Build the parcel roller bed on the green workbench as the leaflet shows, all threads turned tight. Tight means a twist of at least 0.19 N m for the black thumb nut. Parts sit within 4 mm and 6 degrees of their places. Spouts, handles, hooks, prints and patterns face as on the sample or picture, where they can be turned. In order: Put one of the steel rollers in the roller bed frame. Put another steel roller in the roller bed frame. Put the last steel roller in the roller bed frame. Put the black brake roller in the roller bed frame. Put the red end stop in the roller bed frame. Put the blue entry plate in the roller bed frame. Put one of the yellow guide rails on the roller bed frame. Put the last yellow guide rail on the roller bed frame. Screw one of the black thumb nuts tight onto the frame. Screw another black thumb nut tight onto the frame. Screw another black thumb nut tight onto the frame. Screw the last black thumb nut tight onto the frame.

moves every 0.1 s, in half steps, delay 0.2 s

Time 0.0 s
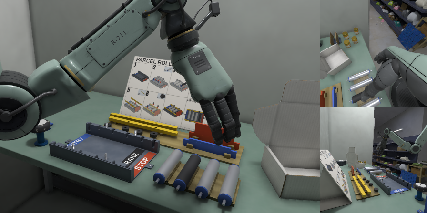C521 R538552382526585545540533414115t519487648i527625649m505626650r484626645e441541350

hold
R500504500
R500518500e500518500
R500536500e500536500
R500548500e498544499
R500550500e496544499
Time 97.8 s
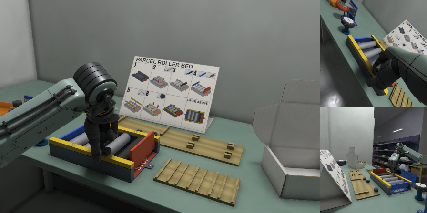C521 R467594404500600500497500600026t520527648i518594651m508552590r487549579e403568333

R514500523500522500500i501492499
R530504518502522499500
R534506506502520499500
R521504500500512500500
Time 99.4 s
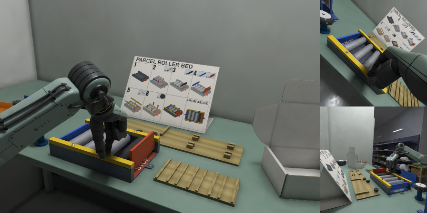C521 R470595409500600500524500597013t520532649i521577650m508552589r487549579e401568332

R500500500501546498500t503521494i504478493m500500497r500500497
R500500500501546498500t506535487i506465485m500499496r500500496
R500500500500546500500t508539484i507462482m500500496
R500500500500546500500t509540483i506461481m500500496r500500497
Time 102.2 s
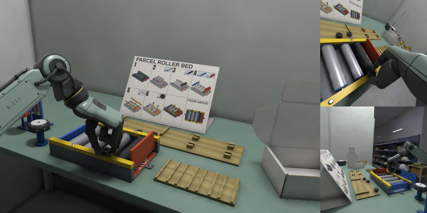C521 R470595409500600501599500514010t515535648i521575650m508554576r487552568e399568331

hold
Rt521542481
hold
hold
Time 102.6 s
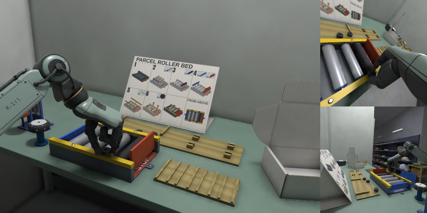C521 R471595409500600501599500515011t515535648i521575650m508554576r487552568e399568331

R499500498500524500500
R499500498498544499500
R499500498498552501500
R499500498499550502500
R498498499500532500500
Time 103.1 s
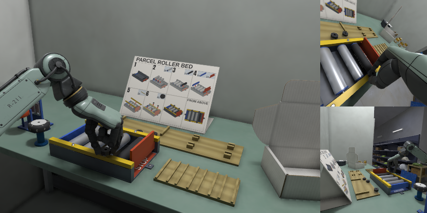C521 R471595409501600500600500496011t515535648i521575650m508554576r487552568e401568336

hold
hold
R499500502500500500500
hold
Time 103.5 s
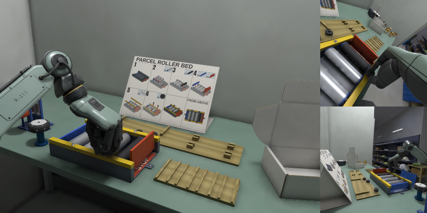C521 R470595408500600500598500478009t517536648i521574650m508554576r487552568e402567339

hold
Rt518540482i507464484
Rt515535486i506469487
R501500509t508515496i502486496
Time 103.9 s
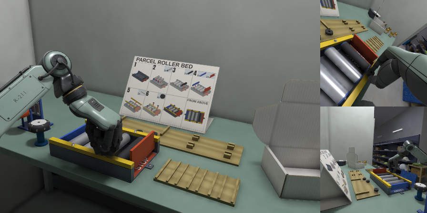C521 R470595407500600500598500479009t519536648i521574650m508554576r487552568e402568338

R503498511t500499500i500499500
R503498511500504500500i500501500
Rt502500500
Rt503500500i500500499
R500500506502498501500t504499500i500501500
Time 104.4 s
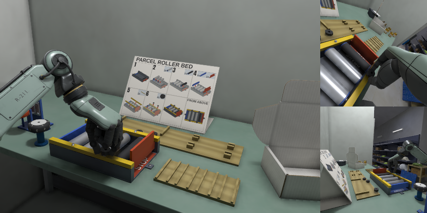C521 R470595408500600500597500477013t515533648i521577650m508554576r487552568e403567339

R501500504502478501500t504496500i499505500m500500502r500499502
R501500502500454500500t503493500i499509500m500499506r500497507
R500500500500440500500t501495500m500496507r500497508
R500498500500438500500t500498500i500503499m499500507r500498507
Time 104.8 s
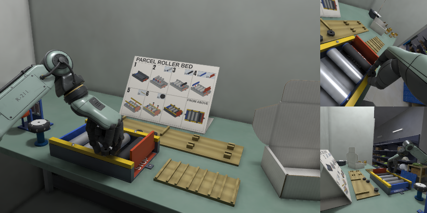C521 R470595409500600500599500488018t519530648i520581650m508554577r487551569e401568336

R500498500500438500500m499500507r500499505
R500500500502438501500i500499500m500501506
R500500500502438499500m500500503r500500502
R500500500502438499500m500500502
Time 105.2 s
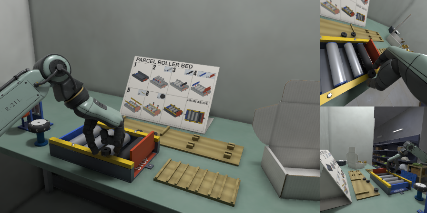C521 R470595409500600499594501535023t520527648i520586649m508552587r487548578e397568329

R500498500502438501500
R500500500500438500500
R500500500500438500500
R500500500500440500500
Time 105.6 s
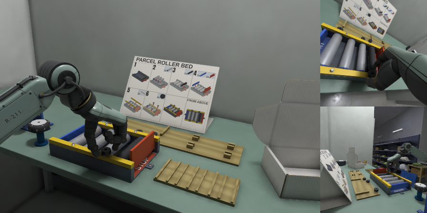C521 R470595409500600500568500574023t520527648i520586650m508552589r487548579e396568328

R500500500502460501500
R500500500
R500500500500498500500
hold
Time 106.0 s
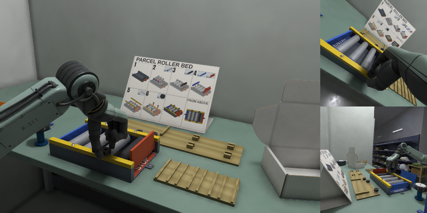C521 R470595409500600501538499593023t520527648i520586650m508552589r487548579e399568331

hold
R500500500499500502500t500504500i500496500
Ri500495500
Rt500504500i501495500
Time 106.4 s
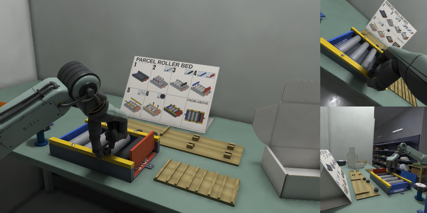C521 R470595409500600500537500593023t520527648i520586650m508552589r487548579e399568331

R500500500498500499500t500503500i501495500
Rt500503500i501495500
R500500500500502500500t500503500i500495500
R500500500500520500500t500503500i500495500
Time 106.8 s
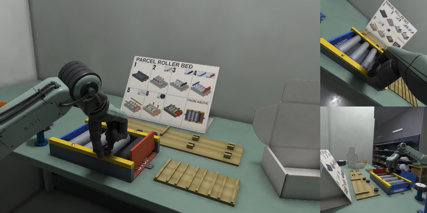C521 R470595409500600499537500593015t520532648i521579650m508552589r487548579e400568331

R500500500500540500500i500496499
R500500500500550500500t502518495i503482494m500500498r500500498
R501502498500552500500t505533488i506469486m500500496r500500496
R501500498501552498500t507539484i506463482
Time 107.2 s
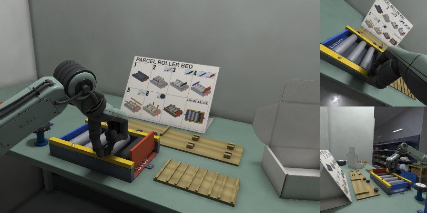C521 R470595409499600500555501583012t518533649i521576650m508552589r487548579e397568329

R501500496499550498500t510539484i507464483m500500496r500500496
R502500494498536499500t514539484m500500496r500500497
R504498495t516538485m500500496r500500497
Rt518537485m500500496r500501497
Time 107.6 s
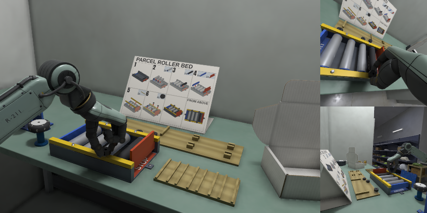C521 R470595410500600500581500558008t510536647i523574650m508552584r487548574e396568328

hold
R501500498500500500500t520538484m500500496r500501497
hold
Rt521538484m500501497r500501497
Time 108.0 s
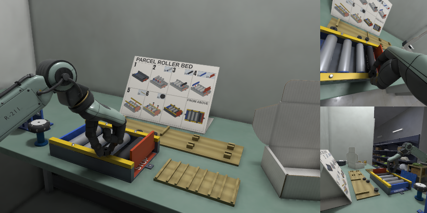C521 R470595410500600500583500556008t510535647i523574649m508552580r487549571e396568327

hold
R500500500500500500500t522539484m500501499r500502499
hold
hold
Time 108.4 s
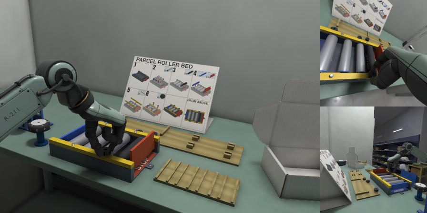C521 R470595410500600500582500557009t510535647i523574649m508553576r487551568e396568327

Rt523539483
hold
R501500498t514523494i501480493
R503500497498504499500t501502500i500498500
R504500495498506499500t499500500i500501500
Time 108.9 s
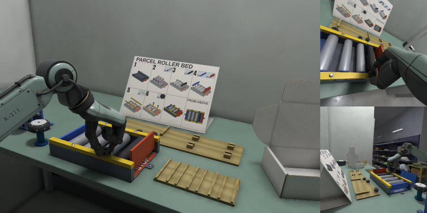C521 R470595410500600500582500558010t512535647i523574650m508554576r487552568e396568327

Rt500500499
Rt501500500
Rt501499500i500500499
R500490500t501496500i500503500
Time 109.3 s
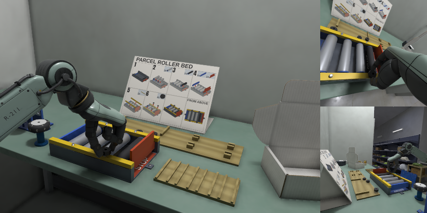C521 R470595409500600500583500556013t510533647i524577650m508554576r487552568e396568327

R501468504t504493501i497509500m500499506r500498505
R513456521t506495501i496509500m500498509r500499506
R533460550t506498501i497505500m500498509r500499506
R547476573499496502500t504500500i499500500m500500507r500499506
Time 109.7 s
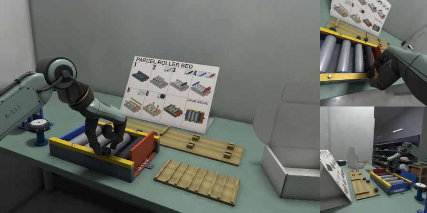C521 R471590410500600500583500556021t513528648i522583650m508553579r487550571e399568331

R554496583500494500500t503500500m500501504r500498505
R556508584500494500500r500499504
R555512586500494500500t501500500m500501502r500499502
R555512586501494498500
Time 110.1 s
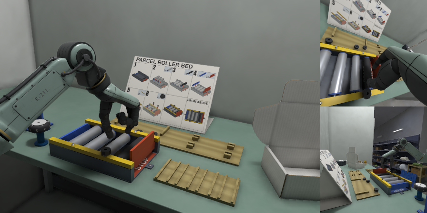C521 R481587426499600499581501558022t519527648i520585650m508552588r487549578e412566347

R555512586502494499500
R556512584502494499500
R556514584502494499500
R551518578502494499500
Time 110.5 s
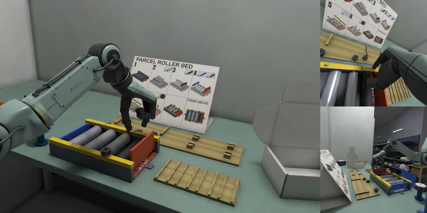C521 R493589445499600499579502562023t519527648i520585650m508553589r487548579e423559362

R544526568502494499500
R530534551
R517540528
R507534511
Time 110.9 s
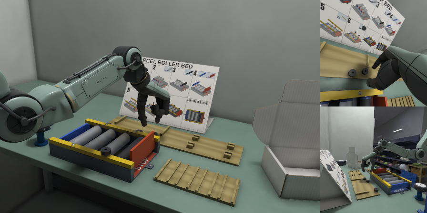C521 R503594461499600499576502565023t519527648i520585650m508553589r487548579e432552373

R501518502
hold
hold
hold
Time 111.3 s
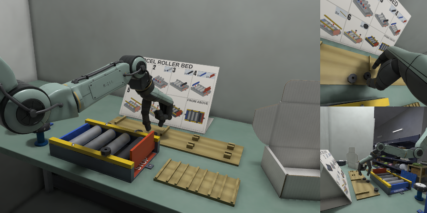C521 R505600464499600499576501565023t519527648i520585650m508553589r487548579e432551374

R500520500500502500500
R499538502501506498500
R498542501
R498532499
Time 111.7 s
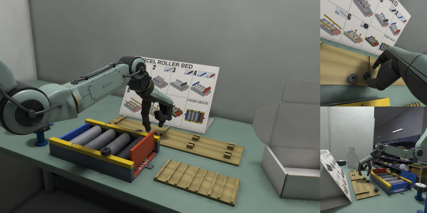C521 R505603464499600500577501564023t519527648i520585650m508553589r487548579e432552374

R501518498
hold
R499516498i499502501
hold
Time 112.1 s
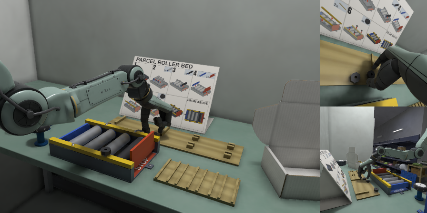C521 R505606464501600501577498563022t519527648i520584649m508553589r487548579e431552373

R497512497
R497496497i499504501
R499476498
R502466499498494501500i500501500
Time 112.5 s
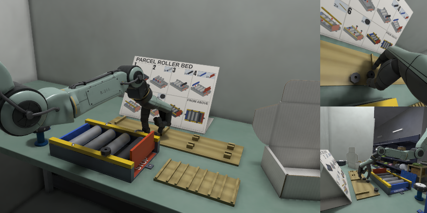C521 R505606464501600501578498563022t519527648i520584650m508553589r487548579e431552373

R501468498499488502500i500499499
R499478498499478502500
R499484502500468500500
R501490502500464500500
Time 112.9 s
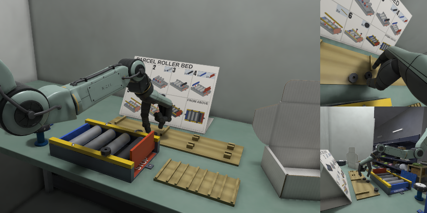C521 R505600464500600500573500568023t519527648i520585650m508553590r487548579e433552373

R502490501500464500500
R500490500499464502500
R501488498499466502500
R500488500502466501500
